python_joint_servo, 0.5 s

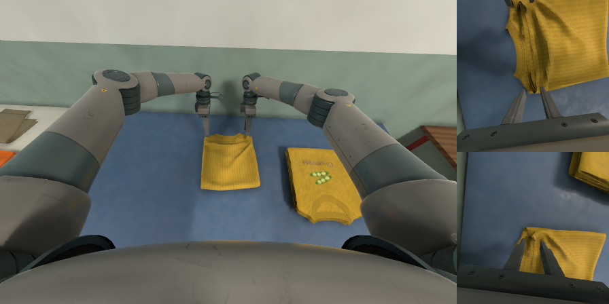R joints 76 12 -92 54 -90 86 -49, 696 -103 74, -21 0 -98, -98 -1 21, 39. L joints 84 13 -112 55 107 -77 -50, 697 116 75, -21 -1 -98, -98 -2 21, 38. Torso joints 800. Base. Head 0 56. Camera 129 0 713, 55 0 -83, 0 -100 0
right.servo_j([1.320, 0.218, -1.608, 0.938, -1.576, 1.509, -0.856])
right.gripper.move(0.039)
left.servo_j([1.459, 0.218, -1.948, 0.956, 1.864, -1.337, -0.870])
left.gripper.move(0.038)
torso.move(0.800)
base.move(0.000, 0.000, 0.000)
head.move(0.001, 0.978)

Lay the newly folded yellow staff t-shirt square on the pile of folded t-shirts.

right.servo_j([1.331, 0.232, -1.604, 0.960, -1.570, 1.522, -0.849])
left.servo_j([1.477, 0.229, -1.958, 0.979, 1.879, -1.339, -0.865])
head.move(0.003, 0.978)
